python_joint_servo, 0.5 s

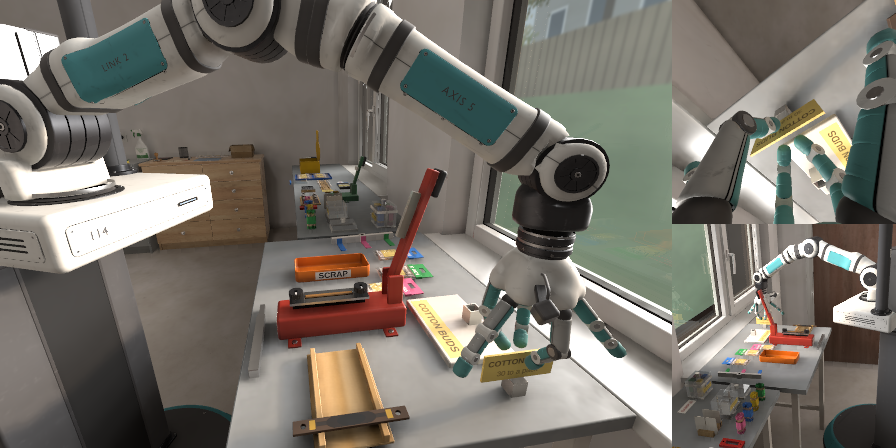R joints -4 63 59 0 58 -109, 756 47 75, 0 0 -100, -39 92 0, 26, tips 0 -21 147, 113 -36 129, 12 17 146, -12 17 146, -110 -36 132. Torso joints 653. Base. Camera 598 -365 386, -24 92 -32, 97 25 -2
arm.servo_j([-0.068, 1.100, 1.031, -0.003, 1.010, -1.900])
arm.gripper.move(0.026)
arm.move_thumb(0.000, -0.021, 0.147)
arm.move_index(0.113, -0.036, 0.129)
arm.move_middle(0.012, 0.017, 0.146)
arm.move_ring(-0.012, 0.017, 0.146)
arm.move_little(-0.110, -0.036, 0.132)
torso.move(0.653)
base.move(0.000, 0.000, 0.000)

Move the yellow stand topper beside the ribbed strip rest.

arm.servo_j([-0.066, 1.120, 1.031, 0.004, 0.985, -1.897])
arm.gripper.move(0.013)
arm.move_thumb(0.000, -0.013, 0.147)
arm.move_index(0.113, -0.037, 0.128)
arm.move_middle(0.008, 0.012, 0.147)
arm.move_ring(-0.008, 0.011, 0.147)
arm.move_little(-0.113, -0.037, 0.129)
